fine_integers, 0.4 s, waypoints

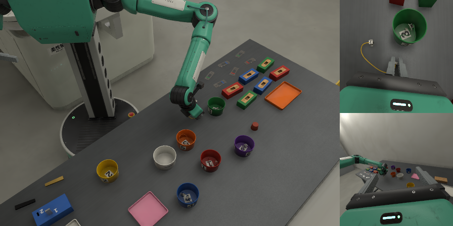R 548 -54 414, 23 97 -7, 97 -23 1, 110. L 435 600 16, -25 41 -88, 85 52 0, 9. Camera 1259 443 1010, -65 2 -76, 5 100 -1
54797,-5428,41425,-14340,-11469,-13476,11000,43500,60014,1635,-13148,-23384,-3430,918

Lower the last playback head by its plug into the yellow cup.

54782,-5424,41427,-14328,-11467,-13488,11000,43395,59987,2685,-13202,-23391,-3415,0
